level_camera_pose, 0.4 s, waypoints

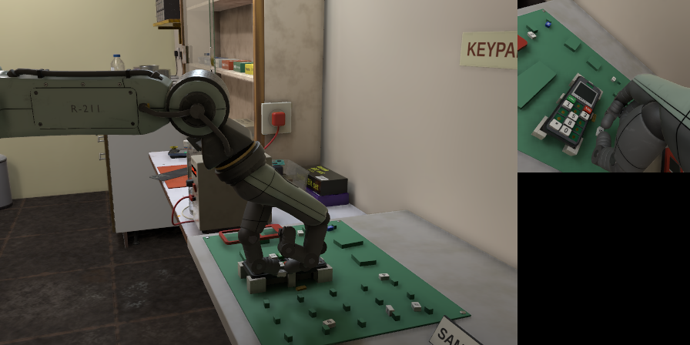R 31 310 616, -6 100 -7, 97 7 25, 0, tips 22 42 128, 25 69 131, 8 53 78, -13 50 69. Base. Camera 342, 0 26 97, 100 1 0
R508577404494600493597507525000t500500500i500500500m500500500r500500500 B500500500

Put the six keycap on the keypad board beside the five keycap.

R507576405493599490600507497000t500503498i501496498r500499501
